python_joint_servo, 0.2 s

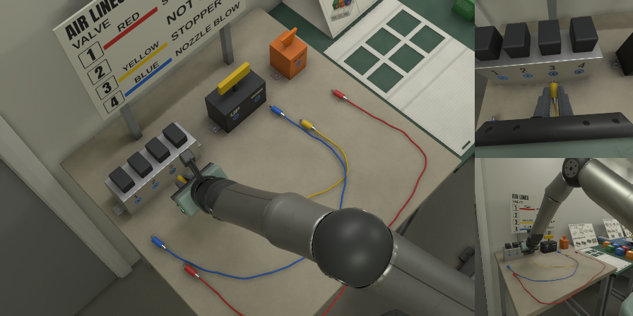R joints 61 47 -19 98 24 -5 -2, 178 -677 895, -2 -69 -73, -100 3 0, 12. Torso joints 533. Base. Camera 403 -187 2026, -27 -35 -89, -70 71 -7
arm.servo_j([1.067, 0.821, -0.327, 1.706, 0.411, -0.079, -0.030])
arm.gripper.move(0.012)
torso.move(0.533)
base.move(0.000, 0.000, 0.000)

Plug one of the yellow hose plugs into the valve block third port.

arm.servo_j([1.069, 0.823, -0.326, 1.701, 0.411, -0.076, -0.031])
arm.gripper.move(0.000)
